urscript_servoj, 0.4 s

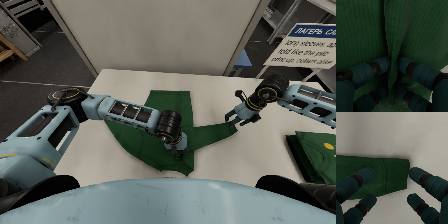R joints 95 83 -105 127 -96 81 -59, 367 -317 56, 0 0 -100, 22 -97 0, 39, tips 19 -28 131, 19 28 131, -19 27 131, -19 -28 131. L joints 72 18 -95 126 -113 80 13, 255 -49 26, -2 -20 -98, -8 -98 21, 0, tips 18 10 129, 19 -6 127, -19 -8 129, -19 9 129. Torso joints 641. Base. Head 0 57. Camera 122 -2 527, 54 0 -84, 0 -100 0
servoj([1.6495, 1.4556, -1.8339, 2.2174, -1.6773, 1.4115, -1.0271]) # right
rq_move(166) # right
set_thumb([0.019, -0.028, 0.131]) # right
set_index([0.019, 0.028, 0.131]) # right
set_middle([-0.019, 0.027, 0.131]) # right
set_ring([-0.019, -0.028, 0.131]) # right
servoj([1.2569, 0.3195, -1.6567, 2.1940, -1.9688, 1.3947, 0.2293]) # left
rq_move(254) # left
set_thumb([0.018, 0.010, 0.129]) # left
set_index([0.019, -0.006, 0.127]) # left
set_middle([-0.019, -0.008, 0.129]) # left
set_ring([-0.019, 0.009, 0.129]) # left
set_torso([0.641])
set_base([0.000, 0.000, 0.0000])
set_head([-0.0002, 1.0005])

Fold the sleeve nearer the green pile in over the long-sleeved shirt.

servoj([1.6390, 1.4731, -1.8407, 2.2318, -1.6918, 1.4016, -1.0311]) # right
rq_move(165) # right
set_thumb([0.019, -0.027, 0.131]) # right
servoj([1.2569, 0.3194, -1.6569, 2.1942, -1.9695, 1.3948, 0.2303]) # left
rq_move(255) # left
set_thumb([0.018, -0.010, 0.118]) # left
set_index([0.019, 0.020, 0.110]) # left
set_middle([-0.019, 0.021, 0.110]) # left
set_ring([-0.019, -0.021, 0.109]) # left
set_base([0.000, 0.000, -0.0003])
